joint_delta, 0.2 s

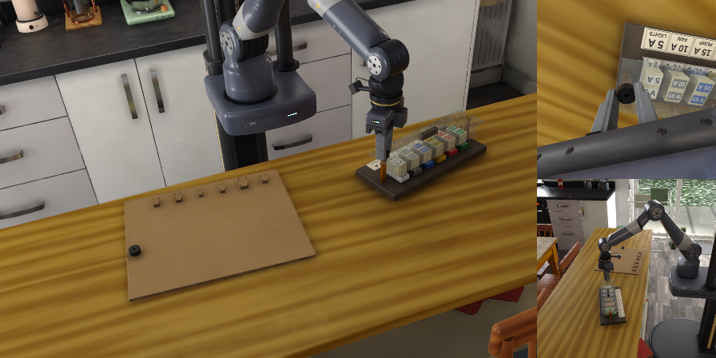R joints -19 47 69 0 63 158, 566 176 110, 0 0 -100, -66 75 -1, 23. Torso joints 548. Base. Camera 1523 -341 823, -79 20 -58, 30 95 -9

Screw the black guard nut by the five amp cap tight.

R499500500499501581477 B500500500
